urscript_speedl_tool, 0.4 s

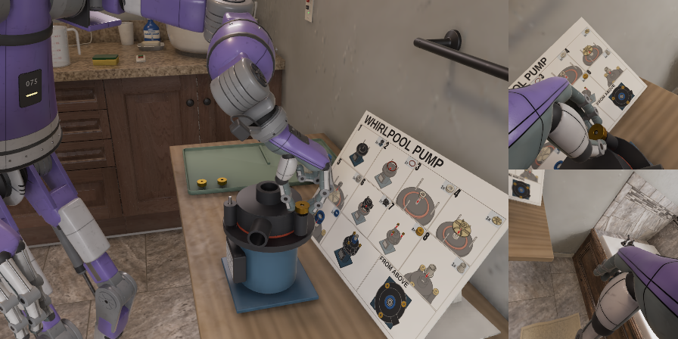R -286 374 401, 0 100 0, 89 0 -45, 96, tips 15 -12 123, 21 106 124, 4 106 125, -13 107 122. L 85 393 648, 0 100 0, -100 0 1, 18, tips 16 -28 124, 24 -62 125, 6 -60 124, -10 -40 64. Base. Camera 596, 0 45 89, 100 -1 0

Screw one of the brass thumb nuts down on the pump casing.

speedl(in_tool([0.000, 0.000, 0.000, 0.00, 0.00, 0.00]), a=5) # right
rq_move(0) # right
set_thumb([0.000, 0.000, 0.000]) # right
set_index([0.000, 0.000, 0.000]) # right
set_middle([0.000, 0.000, 0.000]) # right
set_ring([0.000, 0.000, 0.000]) # right
speedl(in_tool([-0.001, 0.003, 0.002, -0.01, 0.00, 1.77]), a=5) # left
rq_move(249) # left
set_thumb([0.001, -0.005, -0.001]) # left
set_index([-0.002, 0.008, -0.003]) # left
set_middle([0.001, 0.002, 0.002]) # left
set_ring([0.000, 0.000, -0.006]) # left
set_base([0.000, 0.000, 0.000])
